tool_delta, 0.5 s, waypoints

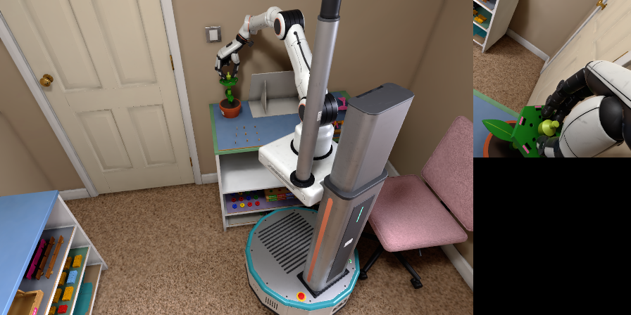R -72 748 1530, 1 100 1, -100 1 -7, 29, tips 21 41 177, 34 92 178, 9 91 178, -14 57 94, -30 55 85. Base. Camera 1766, -2 67 74, 100 4 0

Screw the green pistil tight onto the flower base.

R500499500499502454499t499500500m500500500r500500499l500500500 B500500500
